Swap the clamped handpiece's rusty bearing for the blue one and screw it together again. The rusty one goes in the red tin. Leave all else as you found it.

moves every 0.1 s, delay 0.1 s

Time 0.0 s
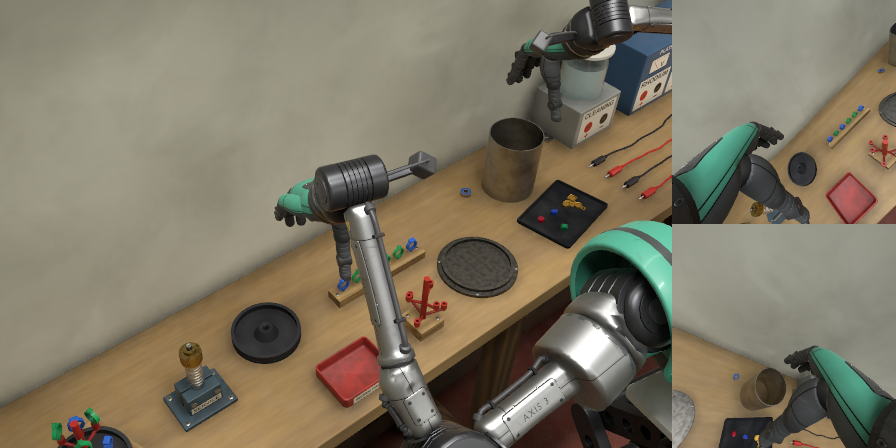C544 R577689515500600500457500590096t515488623i521606624m504606625r487607622l472604602e668663513 L491687429500600500543500410096t515512623i521394624m504394625r487393622l472396602e527696353

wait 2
Li501500500r500511501l500502501
Li502500500m501500500r500542494l502524507
Li502500500m502500500r502563467l506554496
Lm502500500r503550448l507560468
Ll505538455
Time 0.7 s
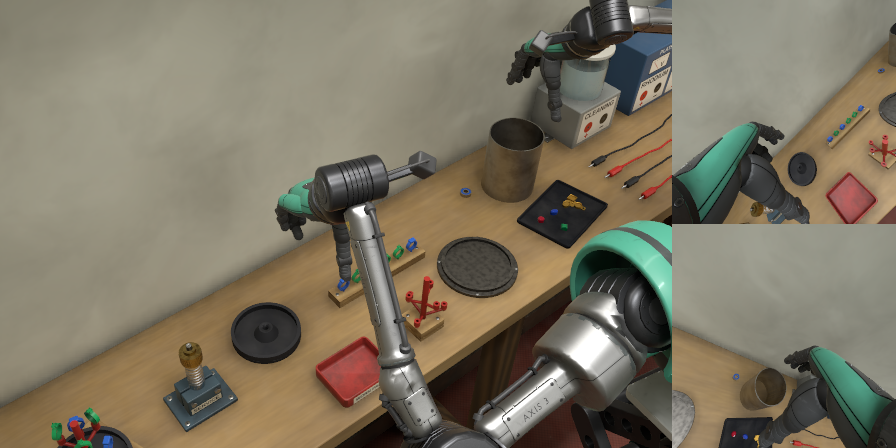C544 R577689515500600500457500590096t515488623i521606624m504606625r487607622l472604602e668663513 L491687429500600500543500410096t515512623i523395624m505394625r488438613l474424609e527696353

Ll501511465
Ll500500486
Lr500499495l500499494
Rm500498500
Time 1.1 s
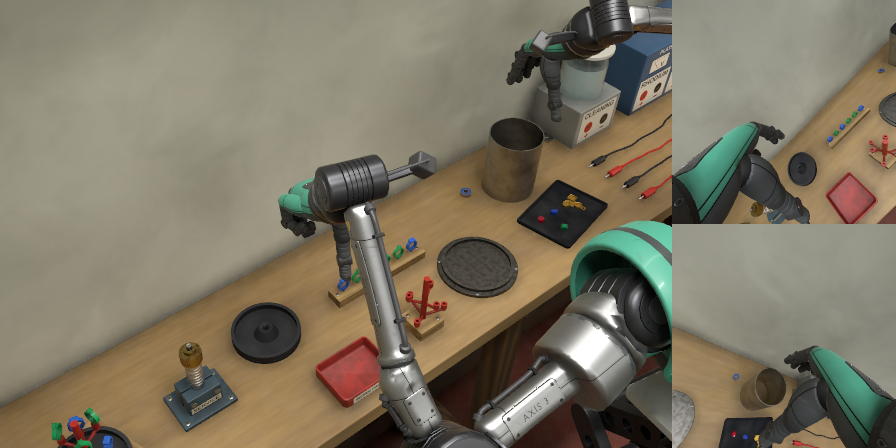C544 R577689515500600500457500590096t515488623i521606624m504606625r487607622l472604602e668663513 L491687429500600500543500410096t515512623i523394624m506394625r490461570l478462563e527696353

Ri498500500m500481499r500489501l500498501
Ri496500500m500456485r500458494l502476507
Ri495500500m502445462r502437467l506446496
Rm502460457r503450448l507440468
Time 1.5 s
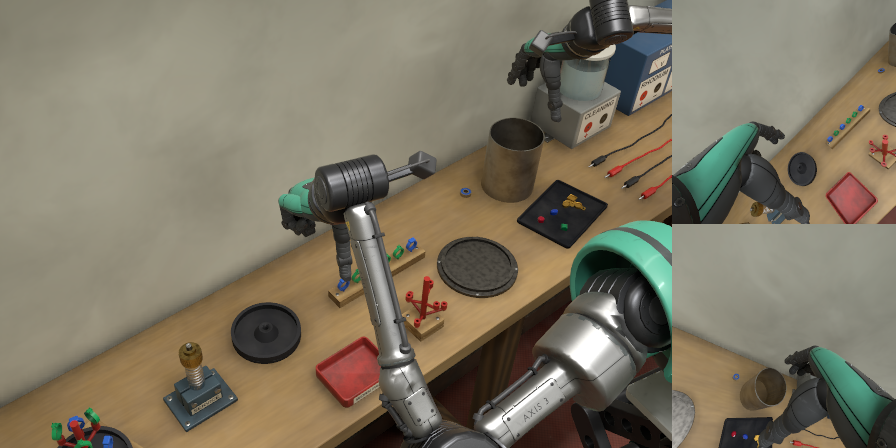C544 R577689515500600500457500590091t515488623i519605624m504583622r487589622l472597606e668663513 L491687429500600500543500410096t515512623i523394624m506394625r490460566l479461560e527696353

Ri498500500m502483470l505462455
Rl501489465
Rm500499494l500500486
Ri500499500m500500495r500501495l500501494 Li500502501
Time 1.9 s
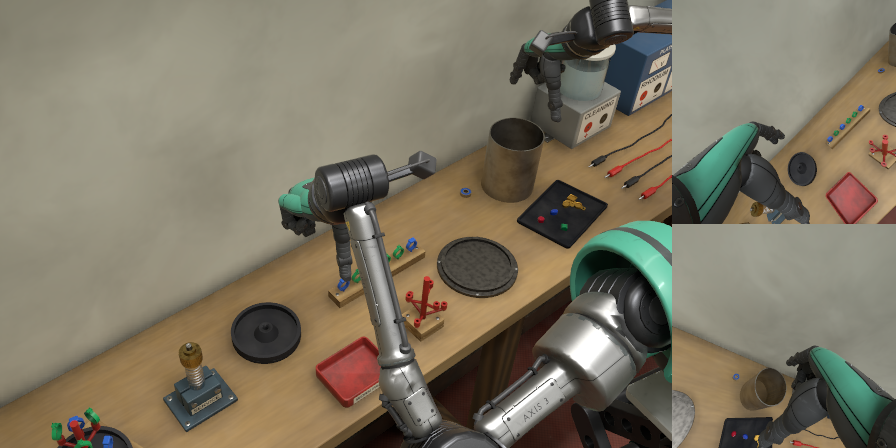C544 R577689515500600500457500590071t515488623i516605624m506543579r490539571l479538566e668663513 L491687429500600500543500410096t515512623i523394624m506394625r490460566l479461560e527696353

R508501497500497500500t500506501i500494501 L505501504500504500500t500494501i500509501m500506500
R521503492500493500500t500511501i500489501 L514502510500511500500t500489501i500514501m500512500
R535505487500489500500t500512501i500486501 L520503515500517500500t500488501i501512500m500512500
R545506483500486500500t500513500i500486500 L522503516500519500500t500487500i501510500m500512500
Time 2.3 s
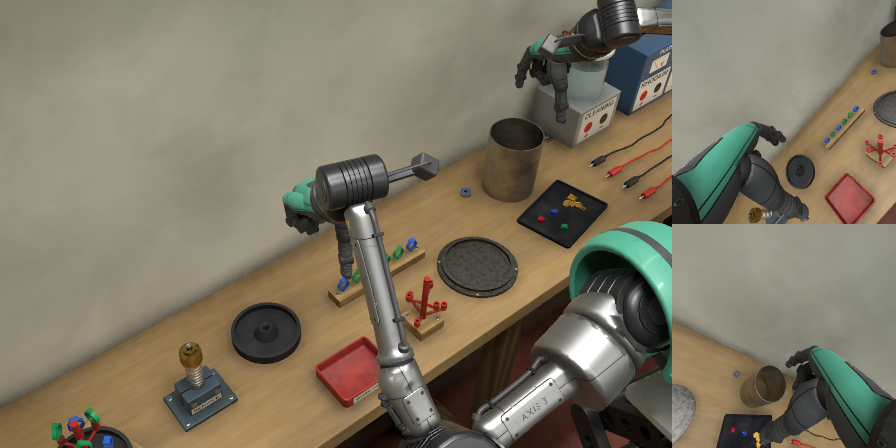C544 R580690514500600500453500588062t515494624i516598625m506544574r490540566l478539560e673664514 L493688431500600500537500407089t515506624i523404626m506400625r490460566l479461560e526696353

R549507482500484500500t500512500i500487500 L523503516500518500500t500488500i500511500m500512500
R550508481500483500500t500513500i500487500 L522504516500518500500t500487500i500511500m500512500
R544507483500485499500t500513500i500488500 L521504516500519500500t500488500i500509500m500512500
R535506486500488499500t500511500i500489500 L521504516500519499500t500492500i500502500m500503500r500500499l500499499
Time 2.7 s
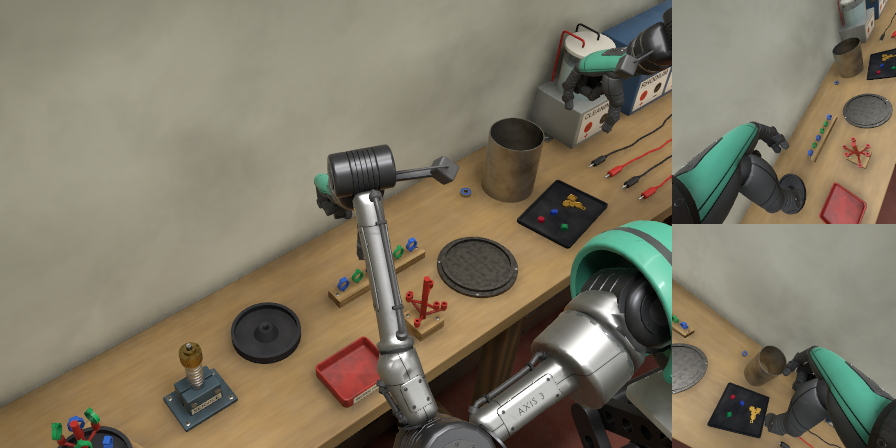C544 R600693506499600500434499575038t515509624i516581625m506543574r490540566l478539560e694669516 L503689438500600499510499401058t515491624i524418626m506416625r490460566l479461560e525695355

R522504491499492499500t500509500i500495500 L521504516500518499500t502476495i499511498m500511497r500500497l501499498
R509501496t500507500i500496500 L521504517501518500500t500499500i500502500m500502500r499500500l501500500
Rt501511498i501487497m500500499r500500499l500501499 L521505517501518500500t500491498i500507499m500508499r499500500l501500500
Rt499500500i499498500m500501500 L521505516500518499500t499510502i500496501m500497502r500500501l500500501
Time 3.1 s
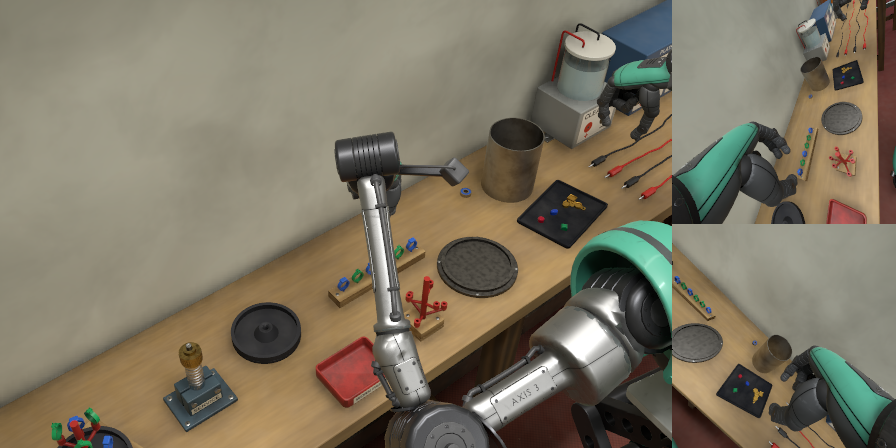C544 R611694502500600500425500567020t515522624i516571625m506543574r490540566l479539560e706672513 L512691446500600500482500402030t516472622i523428625m506426624r490460565l479461559e522693358

R500500500500500500500t500505499i500496499m500501500 L521504516500519499500m500498501
Rt499498501i499505502m500500501l501500501 L522503516500519500500
Ri499503501r500500501 L522504516500518500500
L521504516500518500500
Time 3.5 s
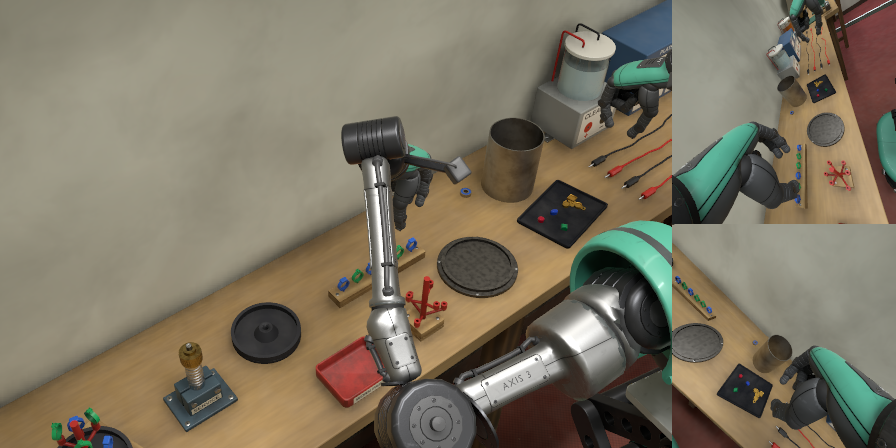C544 R610694502500600500425500567013t515527624i516566625m506544574r490540566l479539559e706672513 L521693453500600500456500410042t515481624i523424626m506424626r490460566l479461559e519688363

Rt500499500i500501500 L521504516500518499500
L521504516500518499500
L521504516501518499500
L521504516501518500500
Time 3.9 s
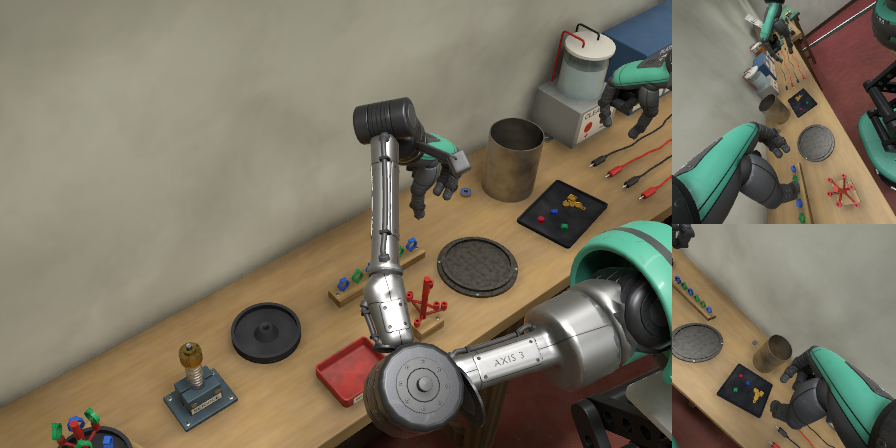C544 R610694502500600500426500567017t515525624i515569626m506544575r490540566l479539560e706672513 L530695460500600499434500425043t515482624i523424626m506424626r490460566l479461559e516681369

L521504516500518500500
L521504516500519500500
L521504517500519500500e494486526
L521504517500518500500e496486528
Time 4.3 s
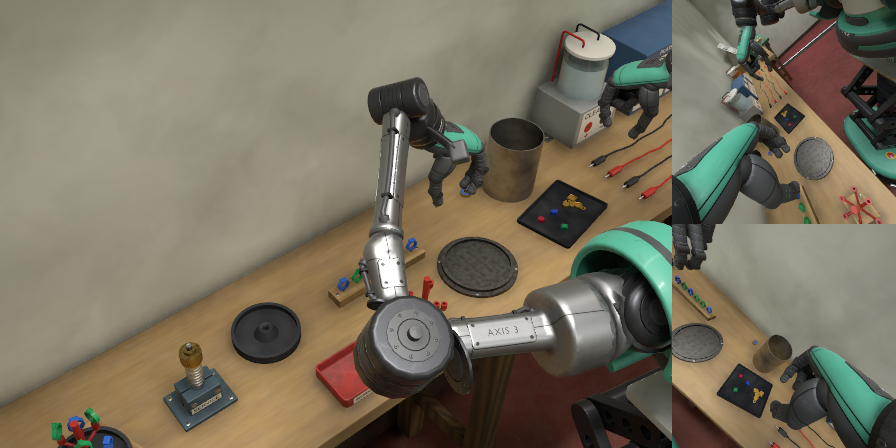C544 R610694502500600500426500567017t515525624i515569626m506544575r490540566l479539560e706672513 L539696467500600500415500447043t515482624i523424626m506424626r490460566l479461559e513673378

L521505516500518499500
L521503516501518499500
L521504515500518500500
L519503515500517500500
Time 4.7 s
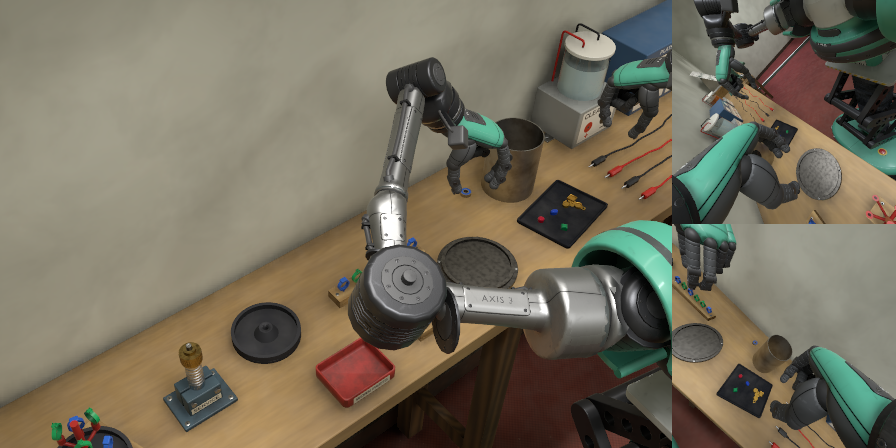C544 R610694502500600500426500567017t515525624i515569626m506544575r490540566l479539560e706672513 L549698474500600500404500471043t515482624i523424626m506424626r490460566l479461559e512667391

L514502511500512500500
hold
L501500500
hold
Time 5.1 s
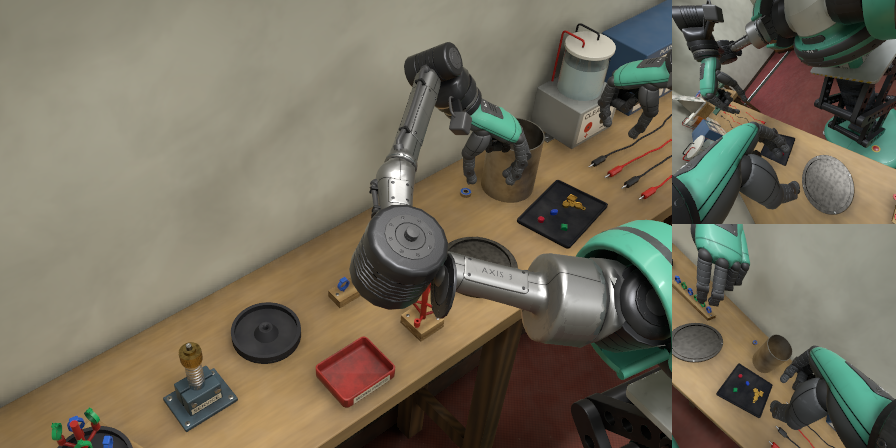C544 R610694502500600500425500567017t515525624i515569626m506544575r490540566l479539560e706672513 L555699479500600499401500489043t515482624i523424626m506424626r490460566l479461559e513663400

hold
hold
hold
B500504501
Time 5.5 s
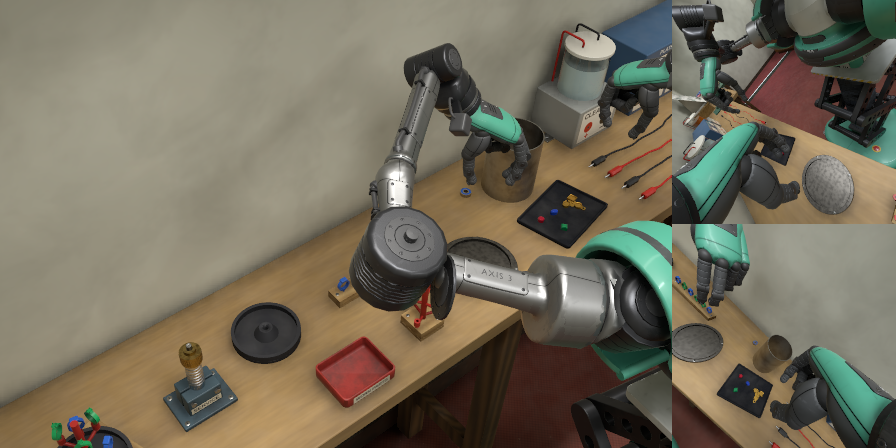C544 R610694502500600500425500567017t515525624i515569626m506544575r490540566l479539560e706672513 L554700479500600500401500488043t515482624i523424626m506424626r490460566l479461559e513663400

B499511503
B498519505
B498526508
B497532510
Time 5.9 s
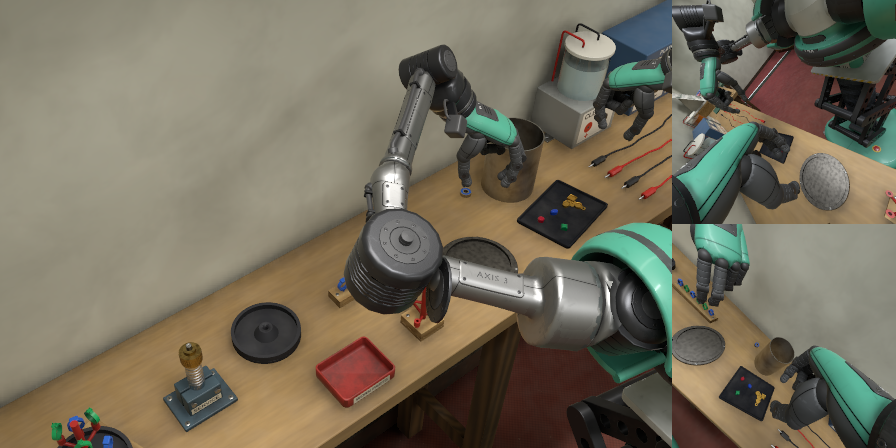C544 R607694500500600500425500566017t515525624i515569626m506544575r490540566l479539560e702672512 L551699477500600499401500488043t515482624i523424626m506424626r490460566l479461559e509663397

B497538511
B496543512
B496548514
B495552515
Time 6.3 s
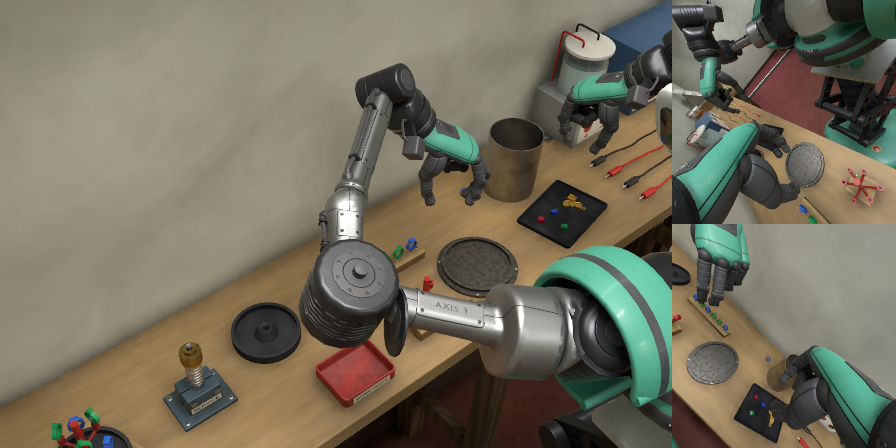C544 R590694491500600500423500564017t515525624i515569626m506544575r490540566l479539560e685672506 L535699465500600500401500484043t515482624i523424626m506424626r490460566l479461559e496663384

B495555516
B495557517
B495559517
B494560517
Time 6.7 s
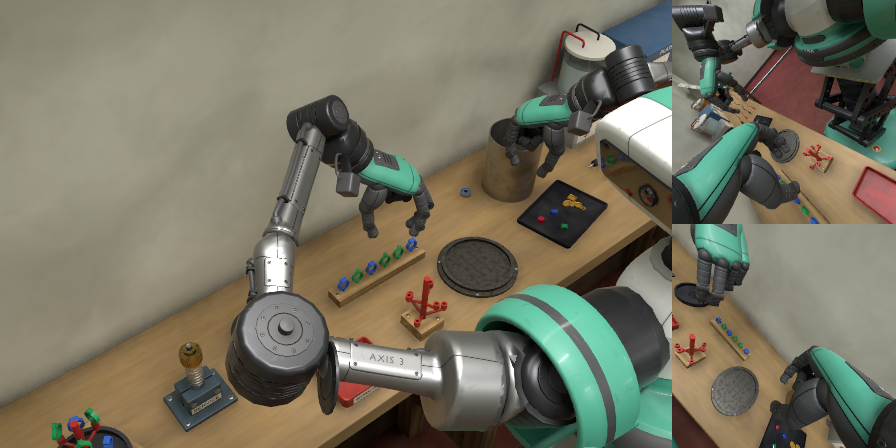C544 R566694476500600500420500560017t515525624i515569626m506544575r490540566l479539560e660672496 L512700448500600500402500480043t515482624i523424626m506424626r490460566l479461559e478663366

B494559517
B495557517
B495554516
B495551515
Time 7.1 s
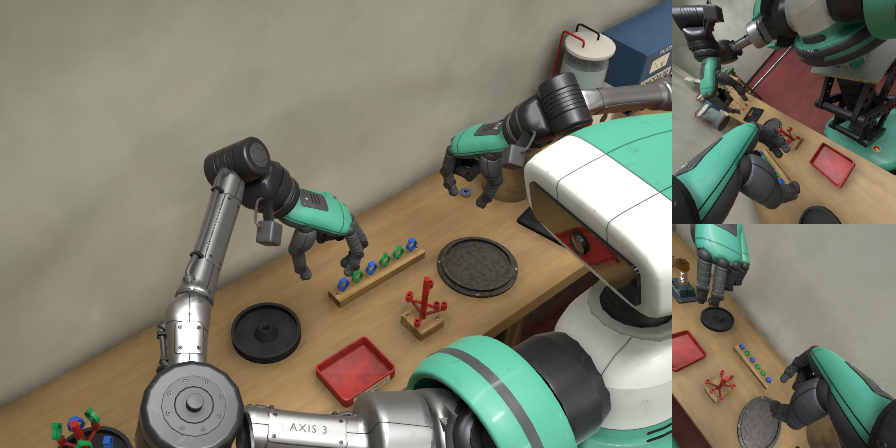C544 R540694459500600500417500556017t515525624i515569626m506544575r490540566l479539560e634672484 L488700428500600500403500475043t515482624i523424626m506424626r490460566l479461559e458663344

B496547513
B496543512
B497537511
B497531509
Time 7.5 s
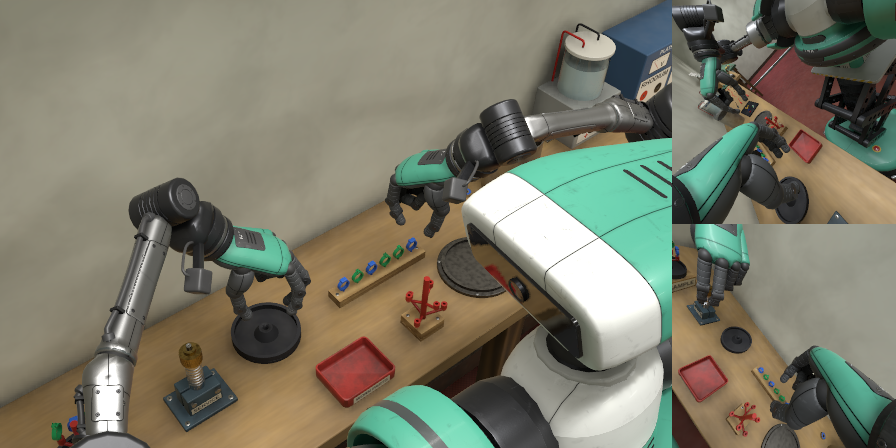C544 R521694444500600500415500552017t515525624i515569626m506544575r490540566l479539560e613672473 L470700411500600500404500471043t515482624i523424626m506424626r490460566l479461559e443663326

B498524507
B499517505
B500510503
hold
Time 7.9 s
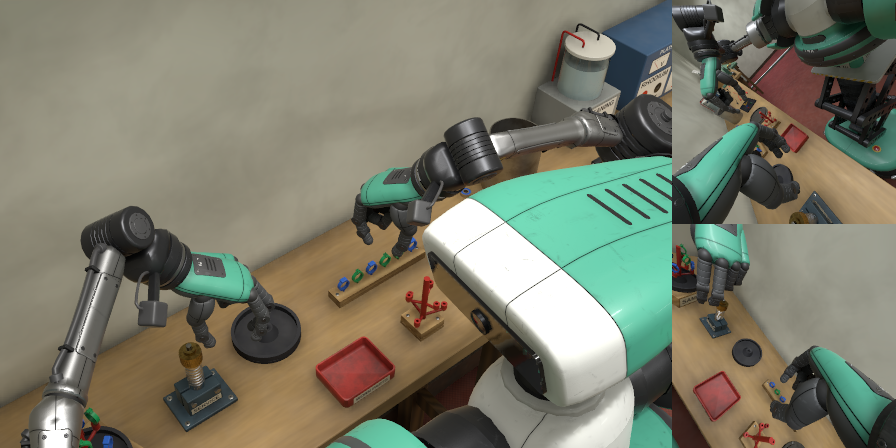C544 R511694435500600500414500550017t515525624i515569626m506544575r490540566l479539560e602672466 L460700402500600500405500469043t515482624i523424626m506424626r490460566l479461559e436663316

hold
hold
hold
hold
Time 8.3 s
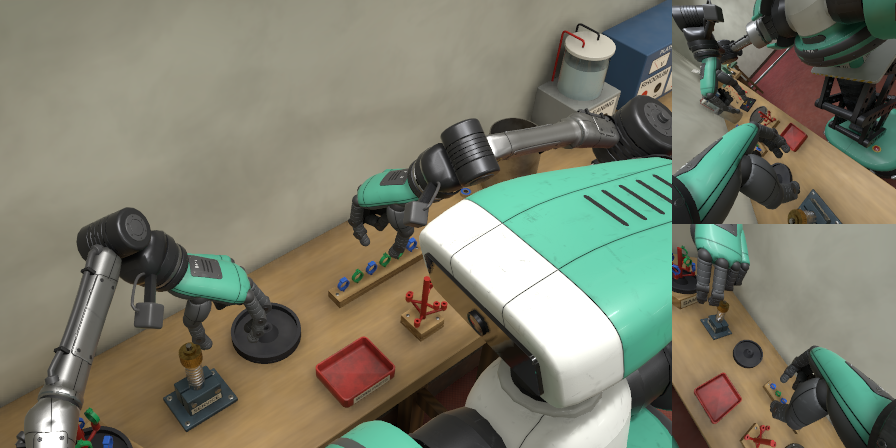C544 R510694436500600500414500550017t515525624i515569626m506544575r490540566l479539560e601672466 L460699402500600500405500468043t515482624i523424626m506424626r490460566l479461559e435663316

L491503505500507500500
L484506511500514500500
L481508514500517500500
L480509514500518500500
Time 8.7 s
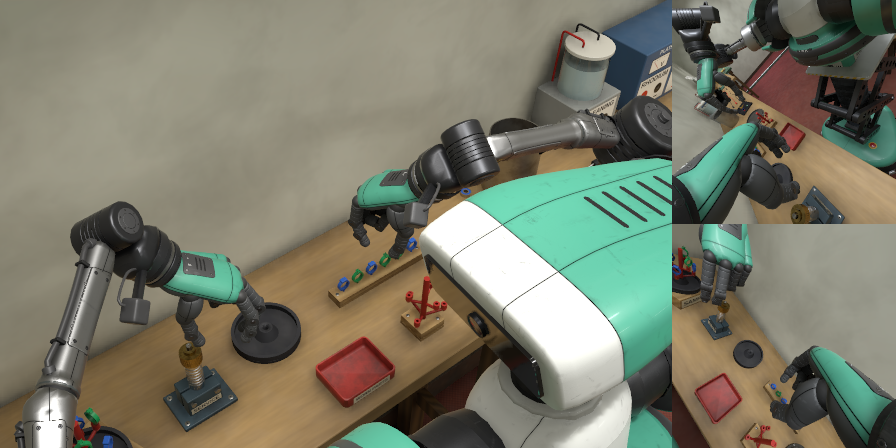C544 R510694435500600500414500550017t515525624i515569626m506544575r490540566l479539560e601672466 L457701403500600500402500478043t515482624i523424626m506424626r490460566l479461559e435662320

L480509513500518500500
L480508513500517500500e503494532
L482509512500517500500e504495531
L484511511500515501500e504499526
